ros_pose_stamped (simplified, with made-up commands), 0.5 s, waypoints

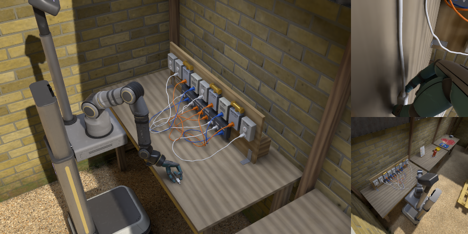R 307 -404 11, -2 -77 -64, 100 -3 0, 15, tips 13 19 105, 13 57 106, 5 36 62. Base. Camera -239 -1375 1318, 38 68 -63, 87 -49 -1
pose: {position: {x: 0.3070, y: -0.4043, z: 0.0107}, orientation: {x: 0.650, y: 0.631, z: -0.302, w: 0.296}}
gripper: {position: 0.0151}
thumb: {thumb_x: 0.0130, thumb_y: 0.0191, thumb_z: 0.1046}
index: {index_x: 0.0129, index_y: 0.0572, index_z: 0.1055}
middle: {middle_x: 0.0055, middle_y: 0.0364, middle_z: 0.0625}
base: {forward: 0.0000, left: 0.0000, turn_left: 0.000}

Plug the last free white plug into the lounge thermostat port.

pose: {position: {x: 0.3065, y: -0.4046, z: 0.0125}, orientation: {x: 0.650, y: 0.631, z: -0.302, w: 0.296}}
gripper: {position: 0.0020}
thumb: {thumb_x: 0.0130, thumb_y: 0.0277, thumb_z: 0.1046}
index: {index_x: 0.0140, index_y: 0.0460, index_z: 0.1056}
middle: {middle_x: 0.0054, middle_y: 0.0364, middle_z: 0.0626}
